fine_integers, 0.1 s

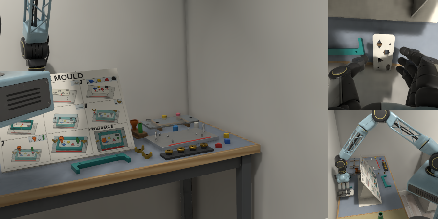R 680 361 875, 0 0 -100, -73 69 0, 84, tips 0 -55 176, 30 52 178, 0 52 178, -30 52 178. Camera -428 -617 1198, 90 39 -21, 39 -92 -5
67988,36144,87515,12435,-28838,74,8413,0,-5497,17605,3034,5248,17795,0,5246,17795,-3034,5246,17795

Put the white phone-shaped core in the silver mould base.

68263,36522,85892,12432,-28833,78,8415,0,-5517,17604,3034,5282,17796,0,5281,17797,-3034,5281,17797
